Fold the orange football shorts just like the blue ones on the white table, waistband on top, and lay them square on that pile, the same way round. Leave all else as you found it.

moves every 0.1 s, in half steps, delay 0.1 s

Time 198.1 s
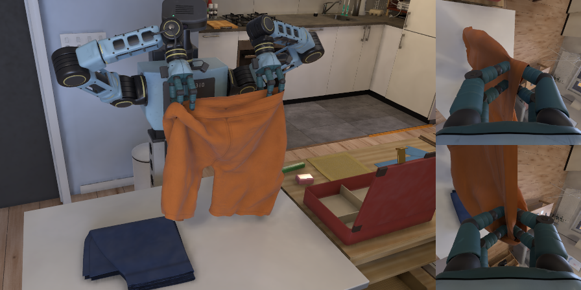C528 R479607503522582447532443425000t519490628i519505627m481509628r481492628e396587521 L544607531520582447531443424000t519508628i519496627m481495628r481506628e585587610

R491444502489504495500 L498446493487500495500
R493446502491504496500e498482516 L500448494489500495500
R494460500493502496500 L499462496491500496500
hold
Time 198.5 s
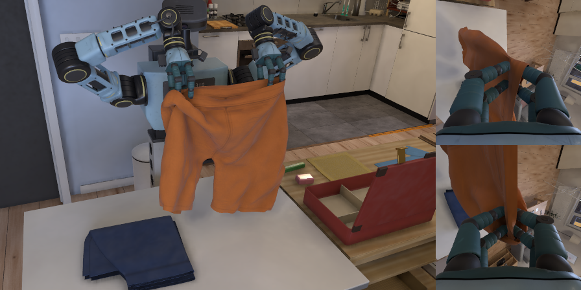C528 R478598503522578442529438427000t519490628i519505627m481509628r481492628e396584523 L544598530522578442529438427000t519508628i519496627m481495629r481506628e583584610

hold
hold
hold
hold
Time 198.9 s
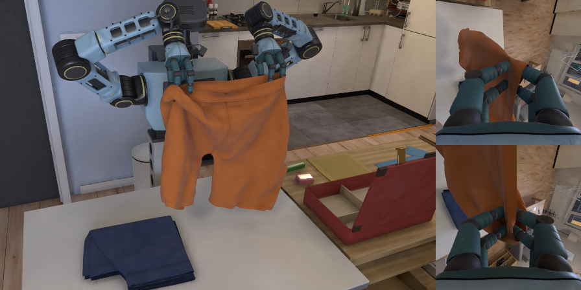C528 R478596503523577440528436428000t519490628i519505627m481509628r481492628e396583524 L544596529523577440528436429000t519508628i519496628m481495629r481506628e582584610

hold
hold
hold
hold
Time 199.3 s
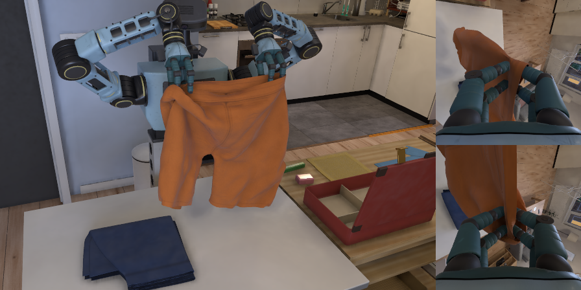C528 R478596503523577440528436428000t519490628i519505627m481509628r481492628e396583524 L544596529523577440528436429000t519508628i519496628m481495629r481506628e582584610

hold
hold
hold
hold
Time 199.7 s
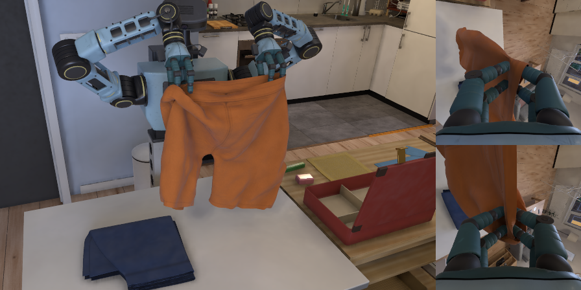C528 R478596503523577440528436428000t519490628i519505627m481509628r481492628e396583524 L544596529523577440528436429000t519508628i519496628m481495629r481506628e582584610

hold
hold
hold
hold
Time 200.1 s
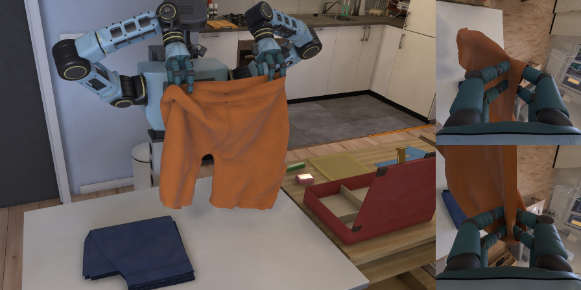C528 R478596503523577440528436428000t519490628i519505627m481509628r481492628e396583524 L544596529523577440528436429000t519508628i519496628m481495629r481506628e582584610

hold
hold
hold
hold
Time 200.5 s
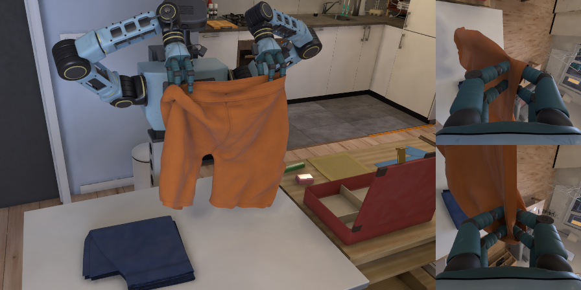C528 R478596503523577440528436428000t519490628i519505627m481509628r481492628e396583524 L544596529523577440528436429000t519508628i519496628m481495629r481506628e582584610

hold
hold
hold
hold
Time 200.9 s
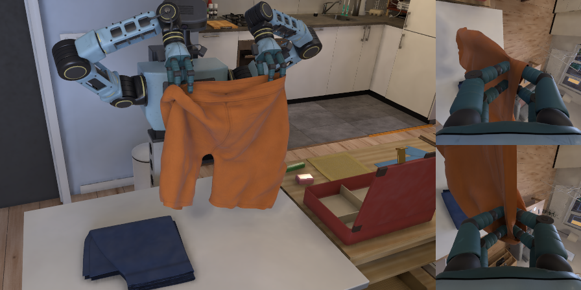C528 R478596503523577440528436428000t519490628i519505627m481509628r481492628e396583524 L544596529523577440528436429000t519508628i519496628m481495629r481506628e582584610

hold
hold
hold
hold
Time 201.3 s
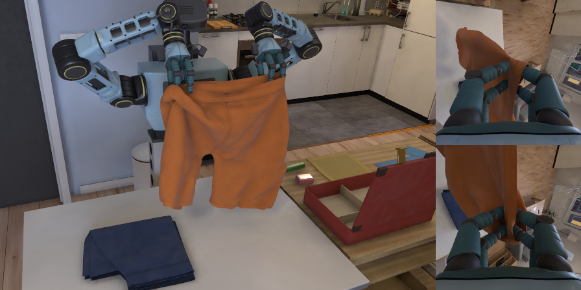C528 R478596503523577440528436428000t519490628i519505627m481509628r481492628e396583524 L544596529523577440528436429000t519508628i519496628m481495629r481506628e582584610

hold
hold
R501500504
R505500505t500518491i500475484m500472482r500527482
